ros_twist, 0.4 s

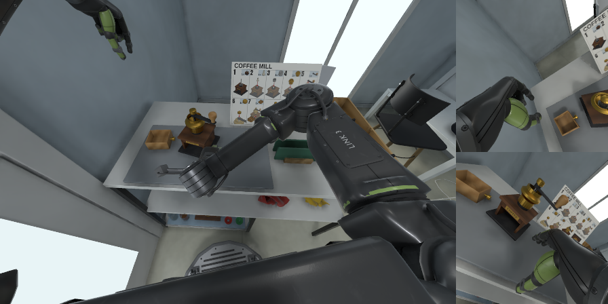R 404 -6 96, 18 -7 -98, 94 -27 19, 96, tips 15 -12 123, 21 106 124, 4 106 125, -13 107 122, -28 103 103. L 652 193 396, -1 0 -100, -98 18 1, 19, tips 15 -23 124, 15 -71 125, 6 -44 74, -10 -40 66, -21 -39 60. Base. Camera 98 -12 559, 61 -11 -78, -18 -98 0

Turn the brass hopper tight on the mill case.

right_twist: {linear: {x: 0.025, y: 0.140, z: -0.014}, angular: {x: 0.07, y: 0.04, z: -0.69}}
right_gripper: {position: 0.096}
right_thumb: {thumb_x: 0.000, thumb_y: 0.000, thumb_z: 0.000}
right_index: {index_x: 0.000, index_y: 0.000, index_z: 0.000}
right_middle: {middle_x: 0.000, middle_y: 0.000, middle_z: 0.000}
right_ring: {ring_x: 0.000, ring_y: 0.000, ring_z: 0.000}
right_little: {little_x: 0.000, little_y: 0.000, little_z: 0.000}
left_twist: {linear: {x: 0.000, y: 0.001, z: 0.000}, angular: {x: 0.00, y: 0.00, z: 0.00}}
left_gripper: {position: 0.018}
left_thumb: {thumb_x: 0.000, thumb_y: 0.000, thumb_z: 0.000}
left_index: {index_x: 0.000, index_y: 0.000, index_z: 0.000}
left_middle: {middle_x: 0.000, middle_y: 0.000, middle_z: 0.000}
left_ring: {ring_x: 0.000, ring_y: 0.000, ring_z: 0.000}
left_little: {little_x: 0.000, little_y: 0.000, little_z: 0.000}
cmd_vel: {linear: {x: 0.000, y: 0.000}, angular: {z: 0.000}}
